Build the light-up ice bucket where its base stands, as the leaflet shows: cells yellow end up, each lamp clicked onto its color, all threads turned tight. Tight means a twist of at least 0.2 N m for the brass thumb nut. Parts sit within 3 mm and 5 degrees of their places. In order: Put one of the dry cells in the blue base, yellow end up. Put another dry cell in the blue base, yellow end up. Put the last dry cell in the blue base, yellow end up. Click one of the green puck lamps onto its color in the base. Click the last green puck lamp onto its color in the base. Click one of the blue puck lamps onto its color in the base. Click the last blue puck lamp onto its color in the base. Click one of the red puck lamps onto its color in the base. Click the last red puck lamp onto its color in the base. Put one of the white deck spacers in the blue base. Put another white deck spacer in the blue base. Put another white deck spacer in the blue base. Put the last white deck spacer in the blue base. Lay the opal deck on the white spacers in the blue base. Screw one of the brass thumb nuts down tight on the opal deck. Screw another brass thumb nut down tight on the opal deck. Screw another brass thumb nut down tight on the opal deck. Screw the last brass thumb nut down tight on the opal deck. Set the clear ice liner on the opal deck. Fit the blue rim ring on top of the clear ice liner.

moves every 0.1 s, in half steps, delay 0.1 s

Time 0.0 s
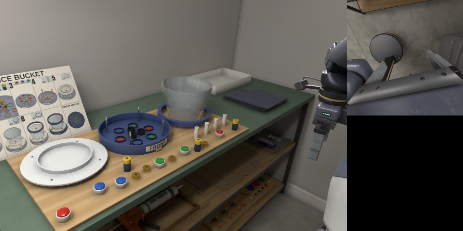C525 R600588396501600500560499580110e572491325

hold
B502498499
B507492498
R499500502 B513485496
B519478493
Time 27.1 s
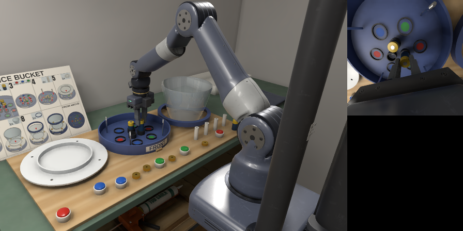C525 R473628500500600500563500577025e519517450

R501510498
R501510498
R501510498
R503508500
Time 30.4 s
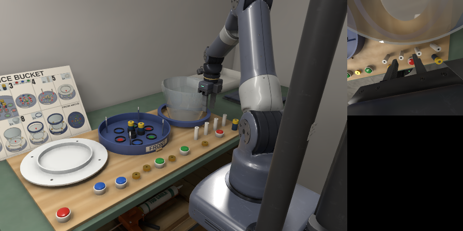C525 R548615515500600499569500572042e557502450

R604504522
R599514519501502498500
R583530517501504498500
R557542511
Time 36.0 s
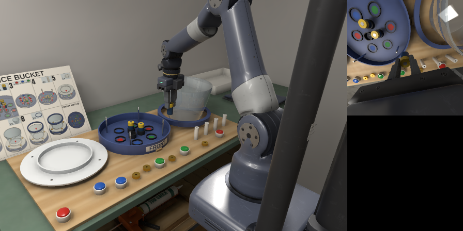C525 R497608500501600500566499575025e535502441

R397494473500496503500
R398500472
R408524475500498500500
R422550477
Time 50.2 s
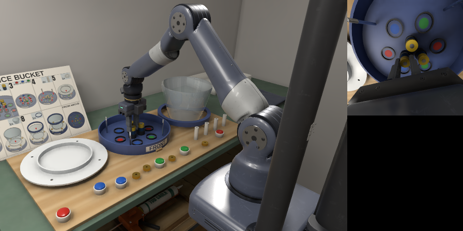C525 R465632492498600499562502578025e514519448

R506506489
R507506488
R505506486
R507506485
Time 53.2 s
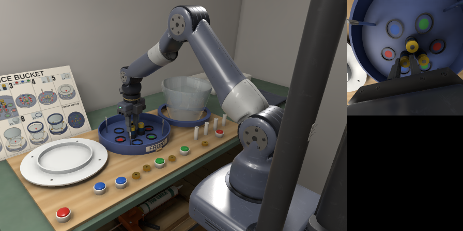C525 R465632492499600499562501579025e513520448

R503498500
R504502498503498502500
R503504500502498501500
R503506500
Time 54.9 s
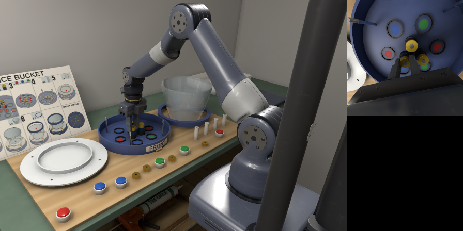C525 R465632492496600500561502579025e515518448

R513506500
R503498500500500500500
hold
hold
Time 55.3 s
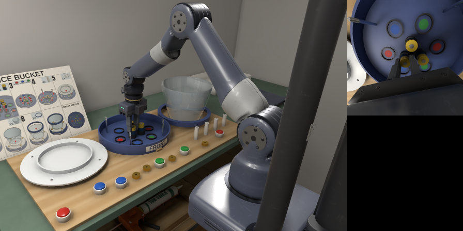C525 R465632492496600501561502579025e515518447

hold
hold
R504500501500500500510
R504500501500500500508
hold
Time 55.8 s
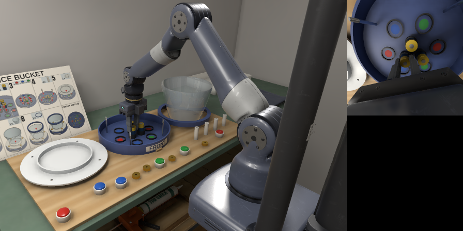C525 R465632492495600500561503579029e515518447

hold
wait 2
R500492500
R503480500
R511468493500498500500
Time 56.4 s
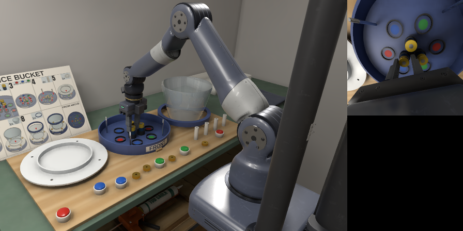C525 R465631492496600500561502579033e515518447

R529462479501494498500
R547464463501490498522
R564478446500486497500
R573492438500484497500
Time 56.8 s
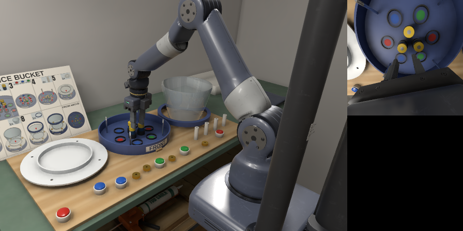C525 R473624487496600501556501583043e520511443

R571498431500482497500
R564500423500480497500
R554500418500482497500
R546500412500482497500
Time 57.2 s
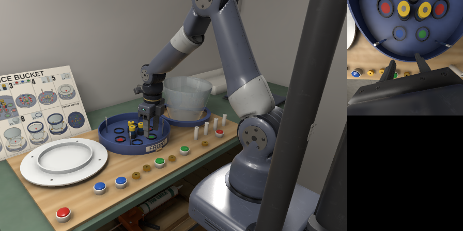C525 R487624471498600500544500590055e528502434

R535502409500482497500
R529508414500484497500
R522520426498486499500
R515526448500490500500
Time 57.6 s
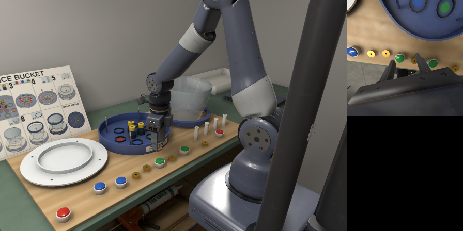C525 R495626450500600501531499595055e532496423

R508526473
R505518491
R503508500
hold
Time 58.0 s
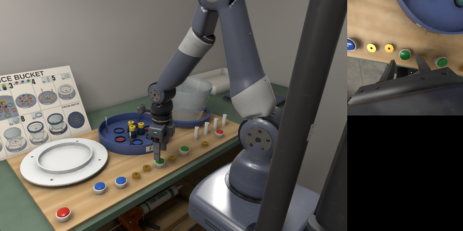C525 R496630446500600501529499596055e530497423

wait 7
R500500500
R499502502
hold
hold
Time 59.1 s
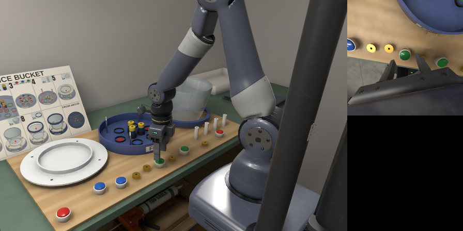C525 R495631446500600501529499596055e530497423

hold
R503508500500498500500
R501518498
R501532498497500500500
R503538500497500500500
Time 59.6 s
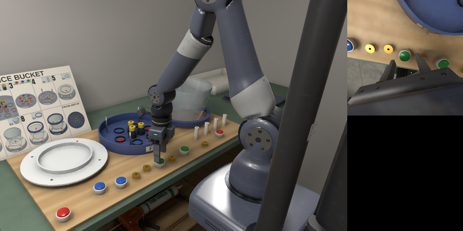C525 R495633446500600501528499596055e528498424

R502530501
R500518500
R501510498
hold
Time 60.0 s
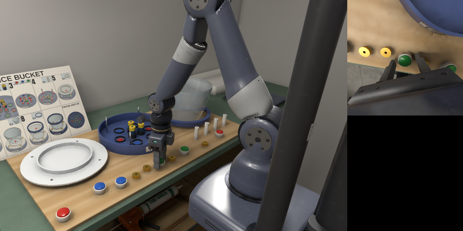C525 R495639446500600499528500596055e523502428

hold
R502498501500500500460
R502498501500500500460
R502498501500500500460
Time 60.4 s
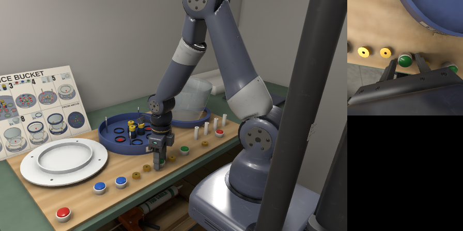C525 R495640446500600500528500596050e522502428

R501500498500500500460
hold
hold
hold
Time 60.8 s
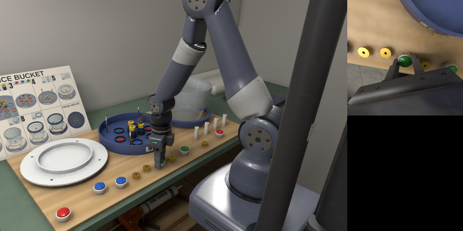C525 R495640446500600500528500596035e522502428

hold
R502486501
R502470504
R498448519502502501500
R493438538500506500500
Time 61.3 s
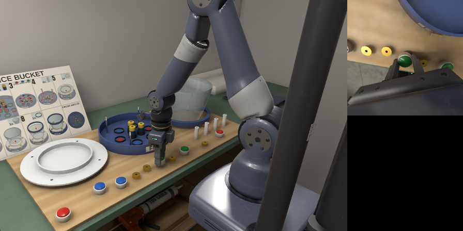C525 R495635447500600500528500596035e525500427

R487446563500510500500
R481462584500512500500
R480476591500514500500
R480484594500514500500
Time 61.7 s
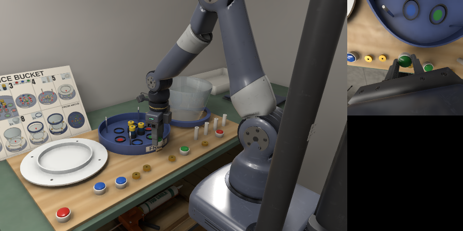C525 R492625462500600500536501593035e531498428

R480486594501514498500
R479488595501516498500
R480504588502514501500
R483524578502512501500
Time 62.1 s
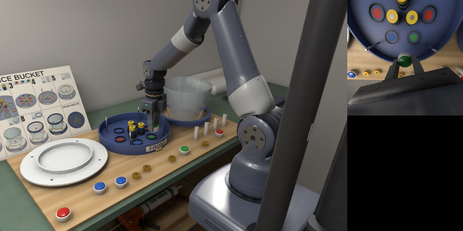C525 R487622483500600499546500589035e529503437

R488544554502508501500
R494556531502504501500
R499546512
R502528501
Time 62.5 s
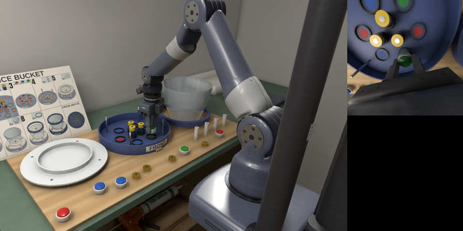C525 R485633493500600500551500586035e524511448

R501510498
hold
R501500498
hold
hold
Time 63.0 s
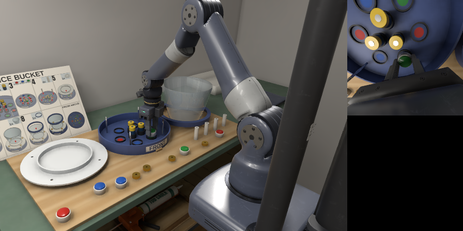C525 R485635493500600500551500586035e523514449

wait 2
R503498500498502499500
R501498498
R501502498
R501506498
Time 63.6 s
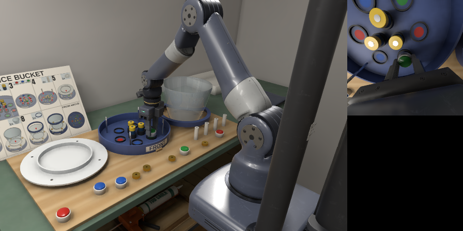C525 R485635493500600499552500586035e522514449

R503508500
R503510500
R501510498
R501510498
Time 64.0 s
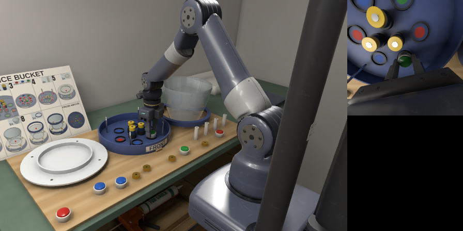C525 R485638493500600499552500586035e522515450

R501512498
R501516498
R501522498
R503524500
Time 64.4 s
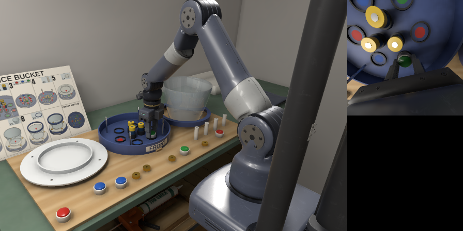C525 R485638493500600500552500586035e521515450

R503520500
R503514500
R501510498
R501504498
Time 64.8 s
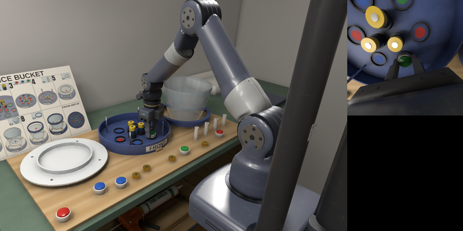C525 R485638493500600500552500586035e522515450

R501500498
R503494500
R503492500
hold
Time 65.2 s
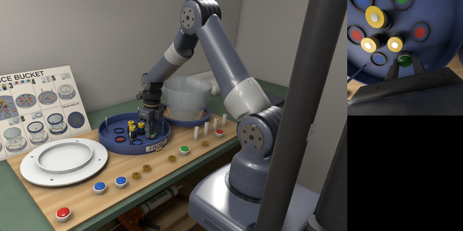C525 R485638493500600500552500586035e522515450

hold
R501496498500500500512
R501500498
hold
R503498500
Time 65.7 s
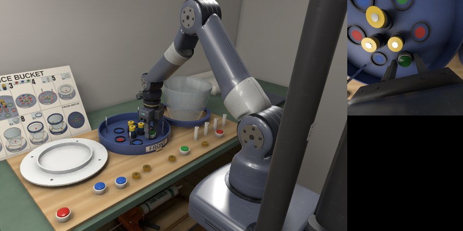C525 R485638493500600500552500586047e522515450

R504484498
R503470492
R509460469500504500500
R517458442500508500508
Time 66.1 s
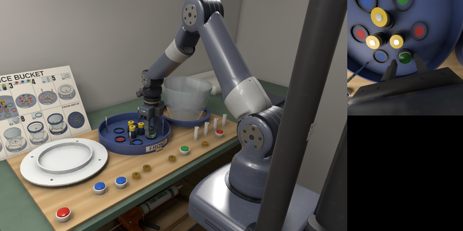C525 R485634492500600500552500585047e523513449

R525466418500510500500
R532480406500512500500
R552486416500516500500
R572488437500516500500
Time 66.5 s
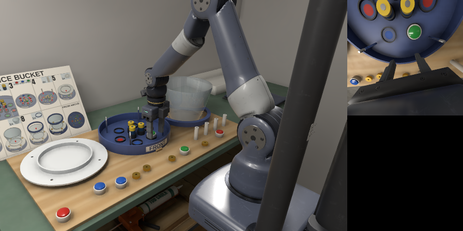C525 R493627472500600500561500580055e530501435

R591490464500516500500
R598494488498514499500
R590506499498512499500
R572516502500510500500
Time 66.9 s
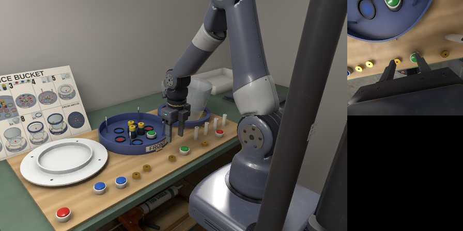C525 R511626467500600500568500573055e539496431

R543522503
R520522500
R506514499
hold
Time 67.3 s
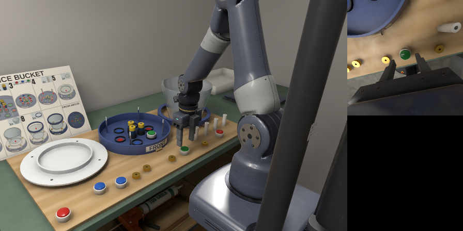C525 R519630467500600500570500571055e542496434

R500500500
hold
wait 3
R502510501500502500500
R502520501
